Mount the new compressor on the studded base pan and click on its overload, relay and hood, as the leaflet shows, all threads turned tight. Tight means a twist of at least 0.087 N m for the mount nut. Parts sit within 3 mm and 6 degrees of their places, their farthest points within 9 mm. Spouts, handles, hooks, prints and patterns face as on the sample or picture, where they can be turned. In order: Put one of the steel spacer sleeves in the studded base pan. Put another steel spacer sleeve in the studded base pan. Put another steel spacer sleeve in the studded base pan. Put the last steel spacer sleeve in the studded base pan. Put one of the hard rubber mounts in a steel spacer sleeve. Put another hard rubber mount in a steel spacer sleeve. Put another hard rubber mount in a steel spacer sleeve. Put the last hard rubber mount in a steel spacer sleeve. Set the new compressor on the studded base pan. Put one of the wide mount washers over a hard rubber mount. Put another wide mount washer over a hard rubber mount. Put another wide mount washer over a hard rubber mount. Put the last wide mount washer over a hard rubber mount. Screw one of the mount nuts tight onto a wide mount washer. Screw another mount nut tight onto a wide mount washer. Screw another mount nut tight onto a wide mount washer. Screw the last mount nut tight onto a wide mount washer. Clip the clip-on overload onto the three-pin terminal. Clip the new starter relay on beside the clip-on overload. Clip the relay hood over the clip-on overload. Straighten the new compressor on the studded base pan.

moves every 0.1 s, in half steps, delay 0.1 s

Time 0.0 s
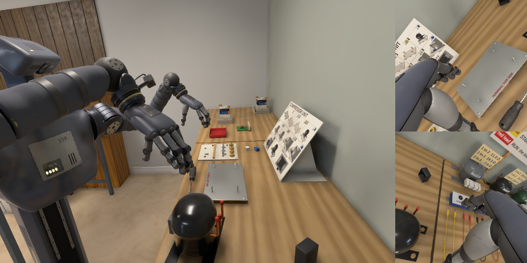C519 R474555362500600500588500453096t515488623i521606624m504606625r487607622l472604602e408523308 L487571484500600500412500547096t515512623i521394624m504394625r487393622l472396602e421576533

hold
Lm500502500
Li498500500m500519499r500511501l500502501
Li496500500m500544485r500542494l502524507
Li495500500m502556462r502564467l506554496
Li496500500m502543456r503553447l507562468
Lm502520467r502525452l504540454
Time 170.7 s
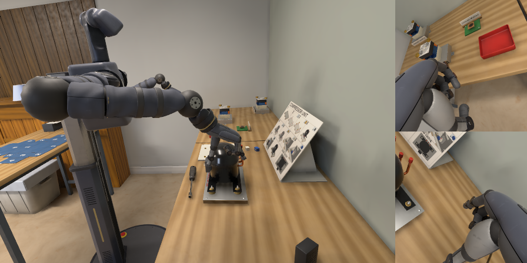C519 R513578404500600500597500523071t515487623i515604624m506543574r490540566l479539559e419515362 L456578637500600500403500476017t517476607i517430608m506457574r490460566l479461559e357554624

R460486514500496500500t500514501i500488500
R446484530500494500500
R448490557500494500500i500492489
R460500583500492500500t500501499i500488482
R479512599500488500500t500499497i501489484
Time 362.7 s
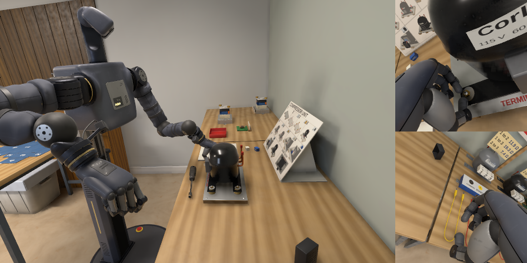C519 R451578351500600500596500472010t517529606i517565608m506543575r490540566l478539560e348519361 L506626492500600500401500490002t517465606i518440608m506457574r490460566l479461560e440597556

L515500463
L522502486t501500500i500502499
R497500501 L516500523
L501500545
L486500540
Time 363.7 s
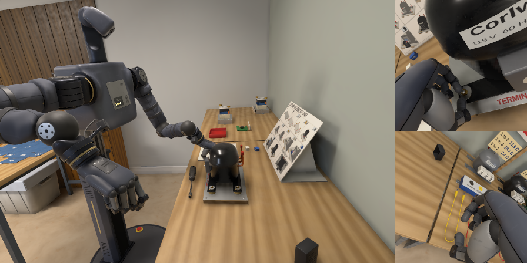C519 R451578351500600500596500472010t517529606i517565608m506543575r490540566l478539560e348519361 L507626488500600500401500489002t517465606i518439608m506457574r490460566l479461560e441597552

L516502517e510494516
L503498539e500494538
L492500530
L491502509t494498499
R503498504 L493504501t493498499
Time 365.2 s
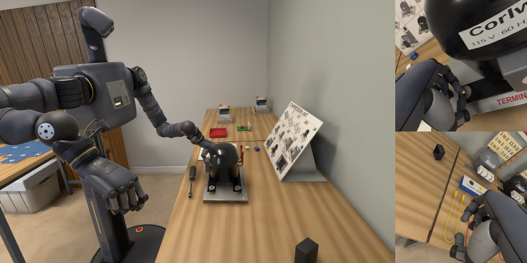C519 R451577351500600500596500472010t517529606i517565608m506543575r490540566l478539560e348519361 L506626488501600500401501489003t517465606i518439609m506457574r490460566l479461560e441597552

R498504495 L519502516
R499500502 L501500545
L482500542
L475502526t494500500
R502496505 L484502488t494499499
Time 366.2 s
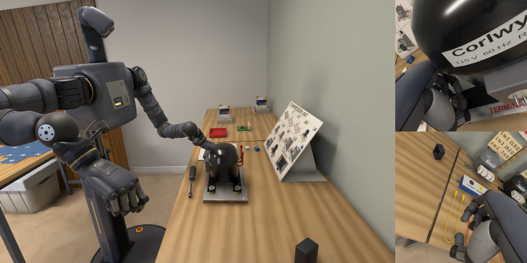C519 R451578349500600500596501472010t517529606i517565608m506543575r490540566l478539560e348519361 L509626486500600500401500490002t517465606i518440608m506457574r490460566l479461560e442596553

L492500530
L489502508t494500500
L491504500t490499500
R503498504 Lt494499499
Lt497500500
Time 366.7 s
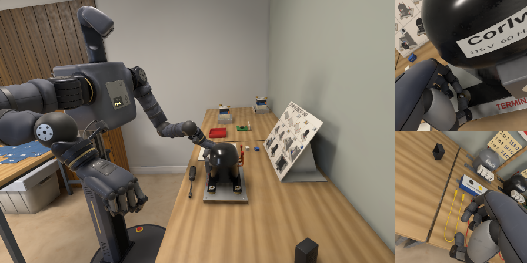C519 R451578350500600500596500472010t517529606i517565608m506543575r490540566l478539560e348519361 L507626490500600500401500490002t517465607i518440608m506457574r490460566l479461560e441597554

L499500497t500500499
R498500499 Lt502500500
hold
hold
L501500498
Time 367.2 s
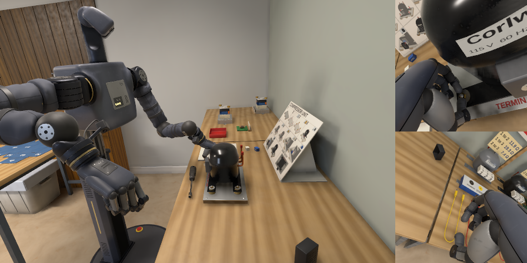C519 R451578350500600500596500472010t517529606i517565608m506543575r490540566l478539560e348519361 L507626489500600500401500490002t517465606i518441608m506457574r490460566l479461560e441597554

hold
hold
hold
hold
R500500500 Lt500505501i499495500
hold
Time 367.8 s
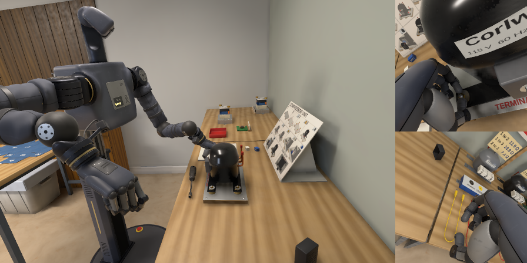C519 R451578350500600500596500472010t517529606i517565608m506543575r490540566l478539560e348519361 L507626489500600500401500490003t518466606i518440608m506457574r490460566l479461560e441597554

Lt500505500i499495500
Li500498500
L500498500
L500494500
L500486500
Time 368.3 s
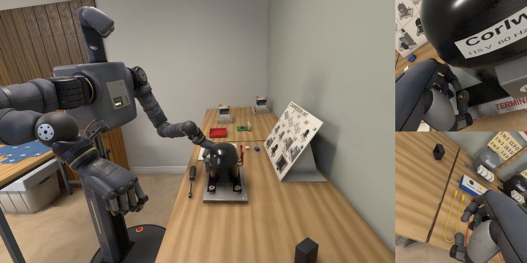C519 R451578350500600500596500472010t517529606i517565608m506543575r490540566l478539560e348519361 L507626489500600500401500490010t517471606i518435608m506457574r490460566l479461560e441597554

L500480500
L500478500
L500480500
L500486500
hold
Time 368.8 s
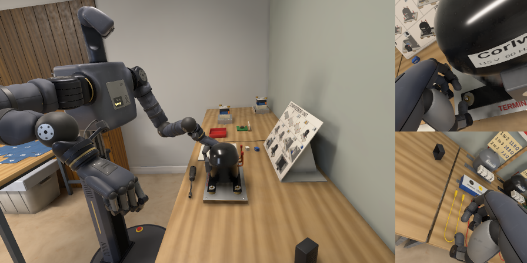C519 R451578350500600500596500472010t517529606i517565608m506543575r490540566l478539560e348519361 L507621489500600500401500490010t517471606i518435608m506457574r490460566l479461560e442596553

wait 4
L501500503
hold
hold
hold
Lt500501501i499499502
Lt501507509i498491511
Lt501521517i497476517
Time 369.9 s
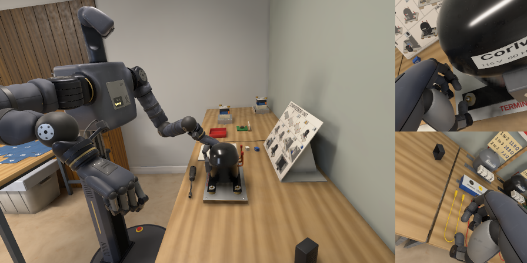C519 R451578350500600500596500472010t517529606i517565608m506543575r490540566l478539560e348519361 L508621489500600500401500490011t517471607i517434609m506457574r490460566l479461560e442596553

Lt501533516i497467513
Lt498533508i500473505
Li501483499
Lt497511498i501492498
Lt498504499i500496499
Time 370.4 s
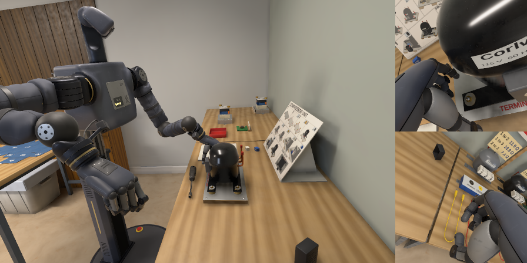C519 R451578350500600500596500472010t517529606i517565608m506543575r490540566l478539560e348519361 L508621489500600500401500490068t517510624i515397624m506457574r490460566l479461560e442596553

hold
hold
L504498511502504501500t500489501i500514502
L507496523504510500500t500488501i500518502
L516492541509514500500t500487501i500516501
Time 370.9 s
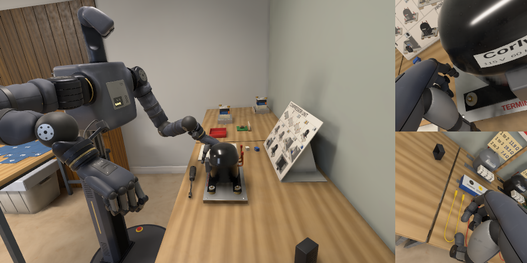C519 R451578350500600500596500472010t517529606i517565608m506543575r490540566l478539560e348519361 L508621491500600501400500493058t515504624i515406625m506457574r490460566l479461560e443596555

L523492553512518499500t500488500i500512500e521482554
L535494561512522499500t500487500i500512500
L540496561513522500500t500487500i500512500
L536498550512520499500t500488500i500505500
L529498536511520496500t500496500i500501500
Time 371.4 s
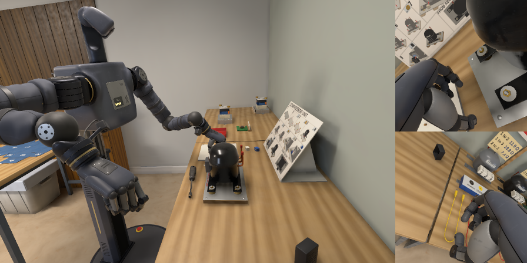C519 R451578350500600500596500472010t517529606i517565608m506543575r490540566l478539560e348519361 L517619506502599513401501512031t515486624i515423625m506457574r490460566l479461560e448590569

L523500526512524493500t501489499i501513498m500500499r500500499l500500499
L519500520513528491500t499500500i500503500m501500500r499500500l500501500
L517502519514530489500t500496500i500505500
L517502519515532487500t499501501i499495501r500500501l500500501
L519502520515532487500
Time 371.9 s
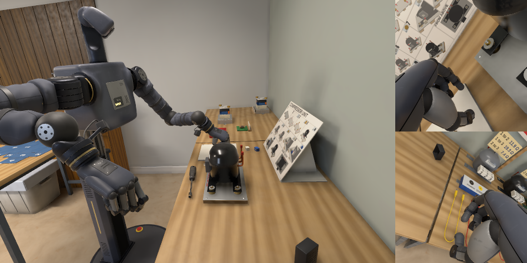C519 R451578350500600500596500472010t517529606i517565608m506543575r490540566l478539560e348519361 L523619513515596523407506537023t515480624i515428625m507457574r490460566l478461560e450585578

L521502521515532487500
L525504523514530489500
L529504527514528489500
L534504532514528489500
L535502532512530488500
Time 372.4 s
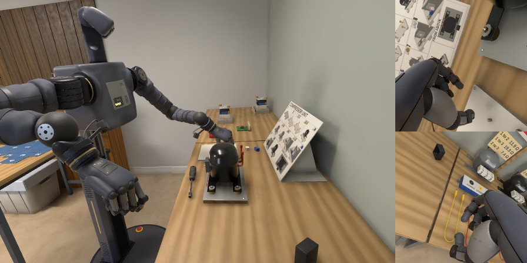C519 R451578350500600500596500472010t517529606i517565608m506543575r490540566l478539560e348519361 L530620519532590529422508562025t515481625i515425626m507457574r490460566l478461560e452578588

L532502531512530488500
L526504525514530489500
L521504521514530489500
L521502521515530487500
L519504520515532487500
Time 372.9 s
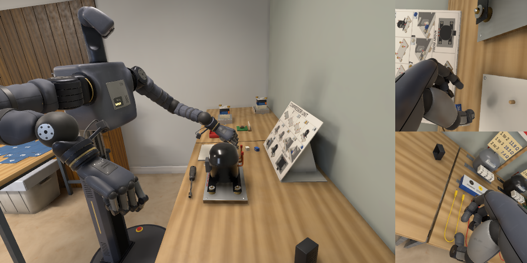C519 R451578350500600500596500472010t517529606i517565608m506543575r490540566l478539560e348519361 L538620526550582529443506582025t515481625i515425626m507457574r490460566l478461560e453570596

L519504520515532487500
L519504520514528489500
L520504523511526490500
L529506532507522490500
L539510539503520490500
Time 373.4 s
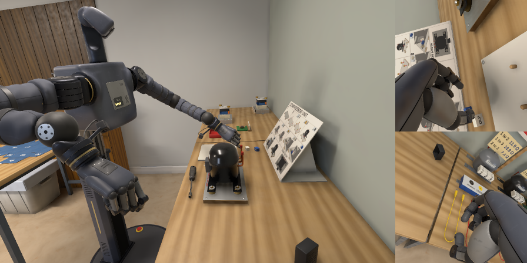C519 R451578350500600500596500472010t517529606i517565608m506543575r490540566l478539560e348519361 L544621532565572524466500594025t515481625i515425626m507457574r490460566l478461560e455563601

L545514546503522488500
L544514548504524487500
L533512538503522488500
L521508526502516492500
L510506511500508496500
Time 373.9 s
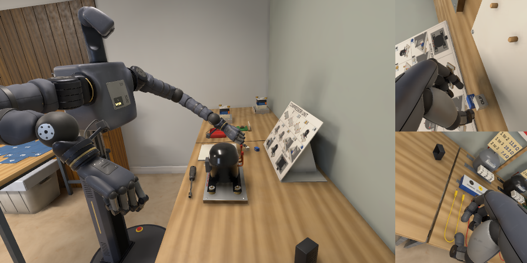C519 R451578350500600500596500472010t517529606i517565608m506543575r490540566l478539560e348519361 L554624542575565513484500599025t515481625i515425626m507457574r490460566l478461560e460554603

L503502504
hold
hold
L506508501
L511518501
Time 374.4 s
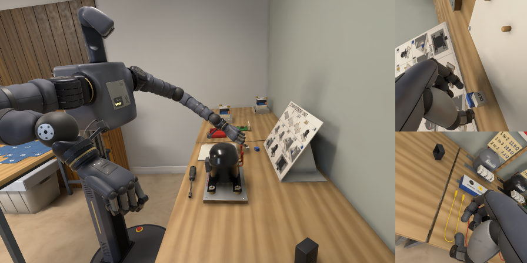C519 R451578350500600500596500472010t517529606i517565608m506543575r490540566l478539560e348519361 L555625543576564512485500599025t515481625i515425626m507457574r490460566l478461560e461554602

L515526501
L515530501
L514528502
L511522501
L504514502
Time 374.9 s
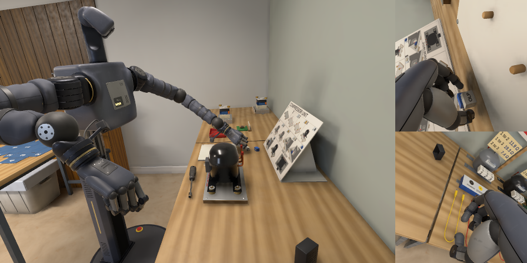C519 R451578350500600500596500472010t517529606i517565608m506543575r490540566l478539560e348519361 L559632543576564512485500599025t515481625i515425626m507457574r490460566l478461560e464556598

hold
hold
hold
Lt500492500i500506500
hold
Li500506500
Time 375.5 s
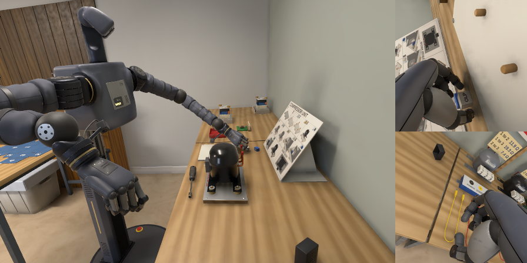C519 R451578350500600500596500472010t517529606i517565608m506543575r490540566l478539560e348519361 L559633543576564512485500599017t515475625i515429626m507457574r490460566l478461560e464557597

Lt500493500i500506500
Li500506500
Lt500494500i500506500
Lt500497499i500503499
Lt501493498i501507498m499500499r500500499l501500499
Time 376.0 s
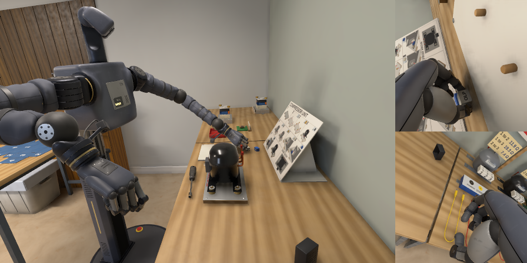C519 R451578350500600500596500472010t517529606i517565608m506543575r490540566l478539560e348519361 L559633543576564512485500599010t514470625i515434626m507457574r490460566l478461560e464557597

Lt502488496i502511496m500500497r500500497l501500497
Lt502487496i502512497
Lt501487496i502512497m500500497r500500497
Lm500500497r500500497l501500497
Li502513496m500500497
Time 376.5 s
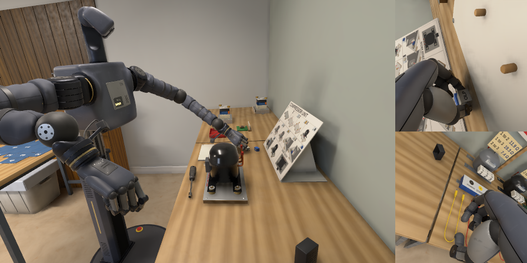C519 R451578350500600500596500472010t517529606i517565608m506543575r490540566l478539560e348519361 L559633543576564512485500599008t515469624i515435626m507457571r490460563l479461557e464557597

Lm500500497r500500497
Lm500500497r500500497l500500498
hold
L500496500m500500497r500499497l500500498
L500488500
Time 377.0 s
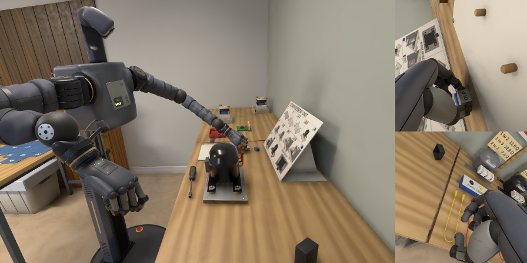C519 R451578350500600500596500472010t517529606i517565608m506543575r490540566l478539560e348519361 L559633543576564512485500599008t515469624i515435625m507456566r491460559l479461553e464557597

L502480501m500500497l500499498
L500472500
L500468500m500499498r499499499
L499474502
L500484500r499499499l500499499
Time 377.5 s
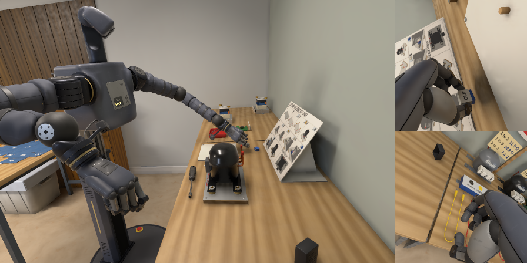C519 R451578350500600500596500472010t517529606i517565608m506543575r490540566l478539560e348519361 L559626543576564512485500599009t515469624i515435625m507456563r490459557l479460551e464552600

hold
hold
Lr500498499l500499500
hold
L496496498
L494486495500502500500
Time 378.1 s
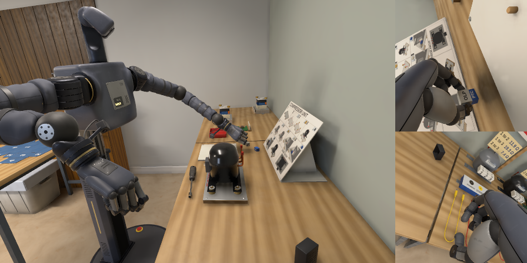C519 R451578350500600500596500472010t517529606i517565608m506543575r490540566l478539560e348519361 L559625543576564512485500599009t515469624i515435625m507455563r490457556l478458551e464552600

L483480485500504500500
L466478468500506500500
L448480451500508500500
L434482439500510500500
L424486431500510500500
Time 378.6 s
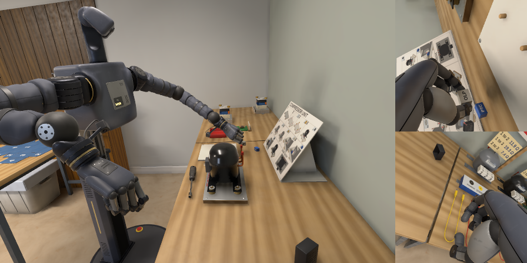C519 R451578350500600500596500472010t517529606i517565608m506543575r490540566l478539560e348519361 L548620533576564507491500600009t515469624i515435625m507455563r490457556l478458551e460553604

L422488427498508499500
L421488425498508499500
L423490425500506500500
L421490425500506500500
L421490425500506500500
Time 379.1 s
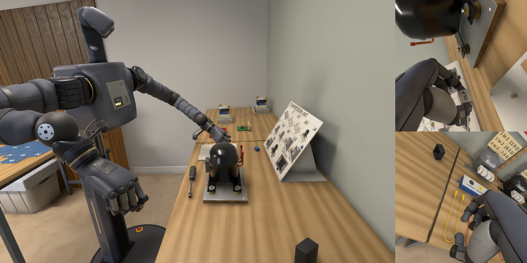C519 R451578350500600500596500472010t517529606i517565608m506543575r490540566l478539560e348519361 L528617513577564502497500600009t515469624i515435625m507455563r490457556l478458551e452563602

L422490427498506499500
L423490425498508499500
L421490425500508500500
L421488425500506500500
L420490426500506500500
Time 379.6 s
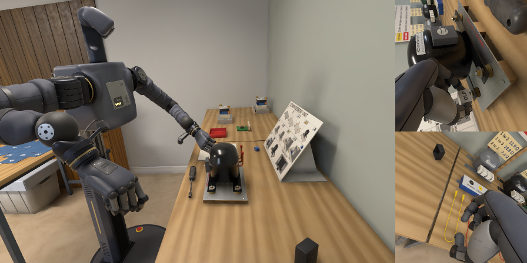C519 R451578350500600500596500472010t517529606i517565608m506543575r490540566l478539560e348519361 L507614493577564497503501600009t515469624i515435625m507455563r490457556l478458551e449575594

L420490426500506500500
L423490425500508500500
L425492424500512500500
L439498429500512500500
L460506435498510499500e501526447
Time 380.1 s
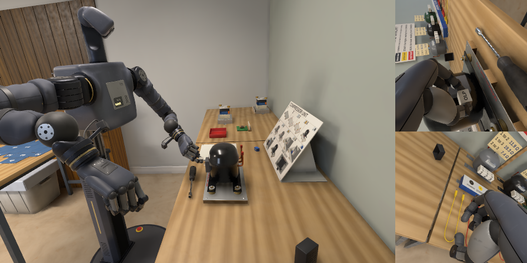C519 R451578350500600500596500472010t517529606i517565608m506543575r490540566l478539560e348519361 L487612473577564491511501599009t515469624i515435625m507455563r490457556l478458551e445587580

L486512451498508499500
L508514475
L514512493
L509504500
L502500501500502500500
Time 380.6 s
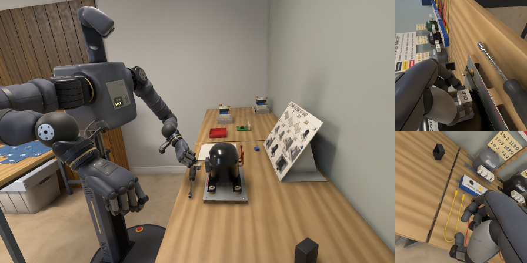C519 R451578350500600500596500472010t517529606i517565608m506543575r490540566l478539560e348519361 L487615466576563488515502599009t515469624i515435625m507455563r490457556l478458551e447589574

hold
L500500500
L504500500
L512500497
L515500496501500503500
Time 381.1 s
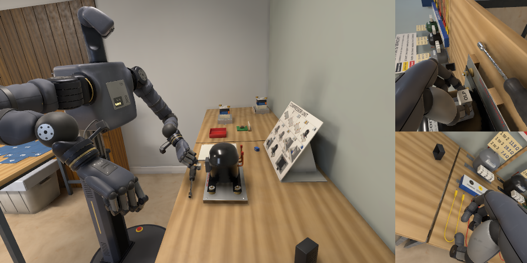C519 R451578350500600500596500472010t517529606i517565608m506543575r490540566l478539560e348519361 L488615466576563487516501599009t515469624i515435625m507455563r490457556l478458551e448588574

L515500496t502487497i501512497
L512500497
L512500499
hold
L504500500
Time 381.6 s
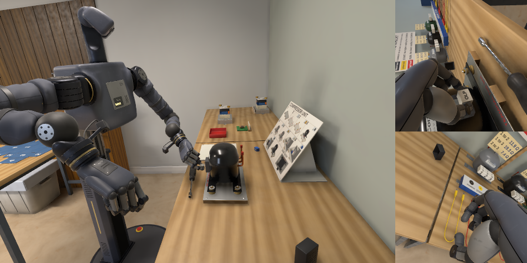C519 R451578350500600500596500472010t517529606i517565608m506543575r490540566l478539560e348519361 L491615465576564487516501599009t516469625i515435626m507455563r490457556l478458551e450587573

hold
hold
hold
L504500500
L507500499
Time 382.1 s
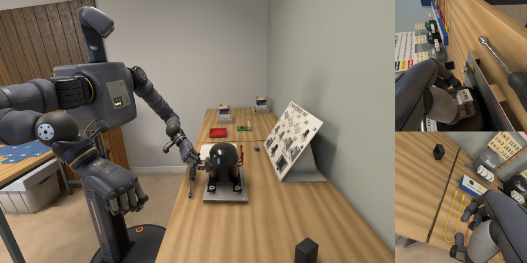C519 R451578350500600500596500472010t517529606i517565608m506543575r490540566l478539560e348519361 L492615465576564487516501599009t516469625i515435626m507455563r490457556l478458551e450587573

hold
hold
hold
Lt500494498i501506498
Lt501500500i500501500
Lt500501500i500498500
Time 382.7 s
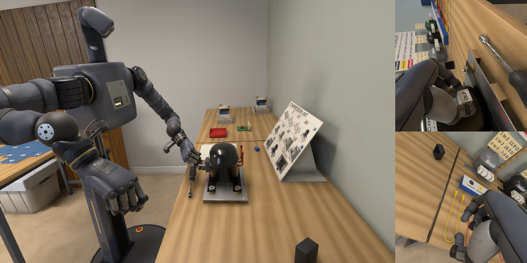C519 R451578350500600500596500472010t517529606i517565608m506543575r490540566l478539560e348519361 L492615465576564487516501599010t515470625i515435625m507455563r490457556l478458551e451587573

Lt500502500i500497500
Lt500503500i500496500
Lt500509500i500493500m500501503r500501502l500501501
Li500495500m500501506r500504504l501503503
Lt500505500m500500507r500501505l500501504
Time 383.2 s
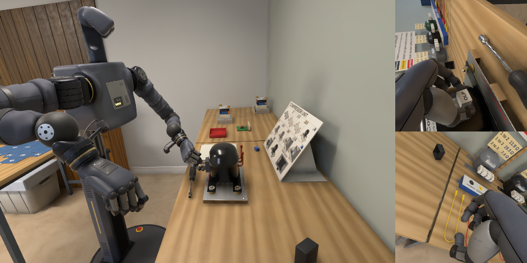C519 R451578350500600500596500472010t517529606i517565608m506543575r490540566l478539560e348519361 L493615465576564487516501599021t515478625i515428626m507456565r490458557l478459552e451587573

Lt500501499m500500506r500503505l500501503
Lm499500506r500500506l501501506
L495500502
L486500502i500501500r500499503
L478498509500498500500i500501500m500500501r500500502
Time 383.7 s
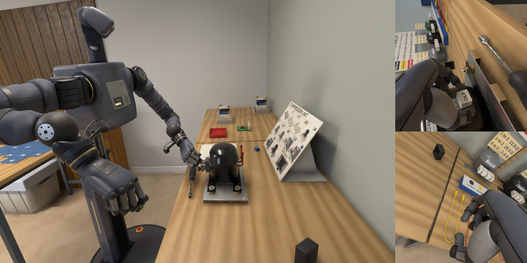C519 R451578350500600500596500472010t517529606i517565608m506543575r490540566l478539560e348519361 L491615465576564487516501599022t515479624i515427626m506457574r490460565l479461559e450588573

L473498520
L479498530503498499500
L494496531503496499500
L509496522
L519500507
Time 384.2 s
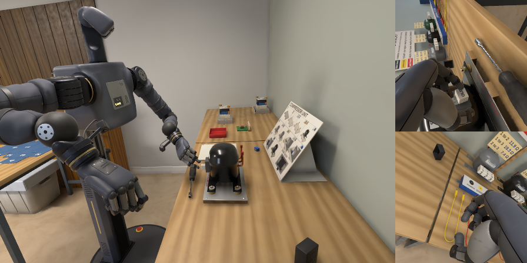C519 R451578350500600500596500472010t517529606i517565608m506543575r490540566l478539560e348519361 L488614471576564490513500599022t515479624i515427626m506457574r490460566l479461559e447587578

L521500497
L522500495
L529500496
L532500498
L534502498i498496500
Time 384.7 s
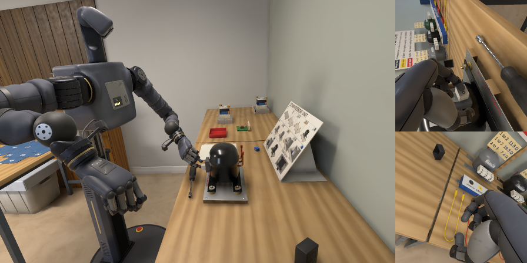C519 R450578350500600500596500472010t517529606i517565608m506543575r490540566l478539560e348519361 L490614470575565488515501599020t515479624i517432625m506457574r490460566l479461559e449586578

L533502500501496498500i497494501
Li497493501
Li496492502
Li496491502
L528502502i495490502
L521502503i494490502
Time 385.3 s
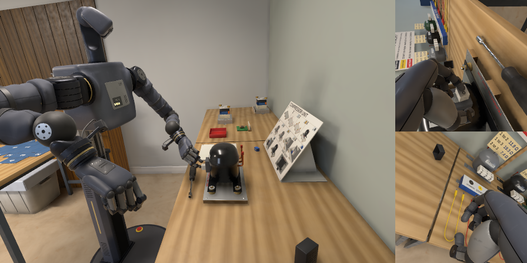C519 R450578350500600500596500472010t517529606i517565608m506543575r490540566l478539560e348519361 L490614470575565488515501599020t515479624i517431624m506457574r490460566l479461559e450585578

L507502503i494489502
L491502500
L486502487i496490500
L489504468i498496499
L498504466i501505499
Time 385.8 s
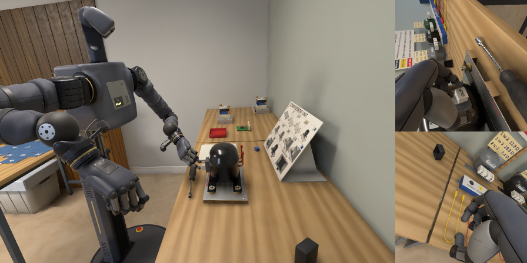C519 R451578350500600500596501472010t517529606i517565608m506543575r490540566l478539560e348519361 L488614468576564490513500599025t515479624i513420626m506457574r490460566l479461559e447588575

L514500476i502507499
L524500492
L524500496i501504500
L516500499
L507498499
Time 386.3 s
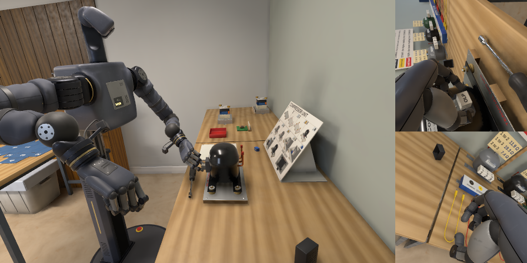C519 R451578350500600500596500472010t517529606i517565608m506543575r490540566l478539560e348519361 L492615464576564490513500599022t515479624i515427625m506457574r490460566l479461559e450588571

hold
hold
hold
Lt500496500i500506500
hold
Li500506500
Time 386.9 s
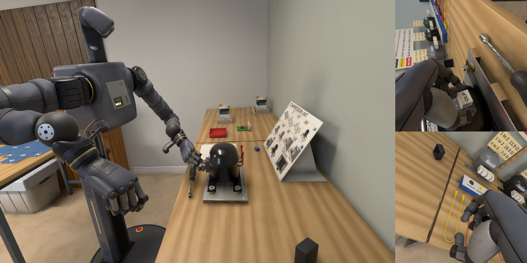C519 R451578350500600500596500472010t517529606i517565608m506543575r490540566l478539560e348519361 L493614464576564490513500599018t515476624i515431626m506457574r490460566l479461559e450588571

Lt500497500i500504500
Lt500497500i500503500
Lt500497500
Lt499500500i500503499
Lt500496499i501507498m500500499r500500499l500499499
Lt500491498i501511497m500500497r500500497l500500498
Lt501489498i502512497l501500497
Lm500500497r500500497l501500497
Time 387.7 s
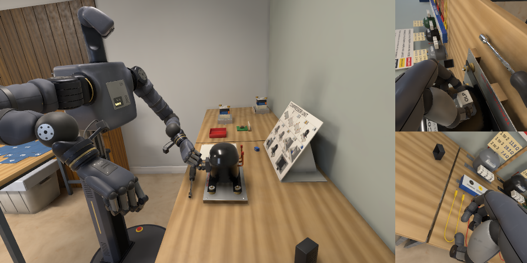C519 R451578350500600500596500472010t517529606i517565608m506543575r490540566l478539560e348519361 L493614464576564490513500599010t515472624i515437625m506457572r490460564l479461558e450588571

Li502511497m500500497r500500497
Lt500491498m500500497r500500497l500500498
Lt500494498i501508498m500500497r500500497l500500498
L497502501t500496499i500506499m500500497r500500497l500500498
L492502503t500497499i500505499r500499498l500499498
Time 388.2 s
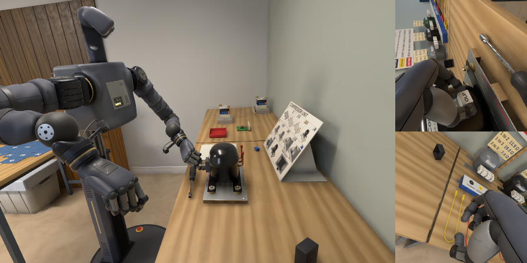C519 R451578350500600500596500472010t517529606i517565608m506543575r490540566l478539560e348519361 L493614464576564490513500599010t515472624i516437626m506457567r490460560l479461554e450588571

L490500502t500498500i500504499m500499499l500499500
Lt501499500m500499501r500499501
Lt501500500i501504499m500500502r500499502l500500502
Li501503499m500500503r500500503l500500502
Lm500500503l500500502
